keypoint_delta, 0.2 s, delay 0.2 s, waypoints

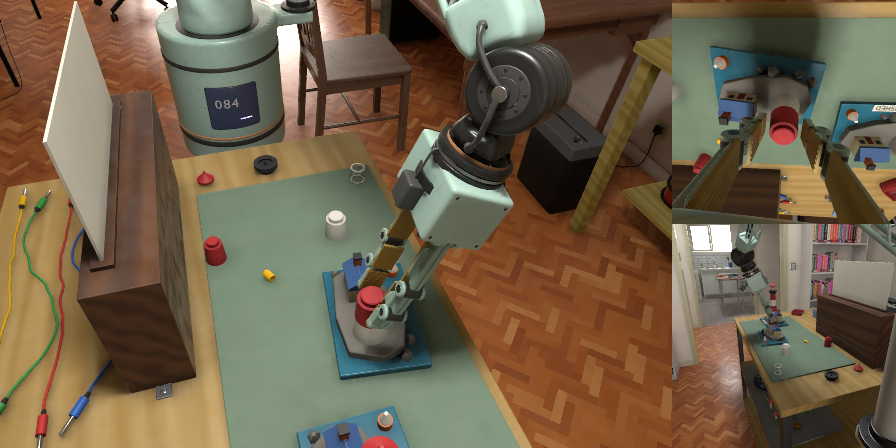R 58 574 449, -37 93 -6, 15 0 -99, 57. Camera 696, 0 69 72, 100 0 0

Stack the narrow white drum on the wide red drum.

R493448526500500505501499496
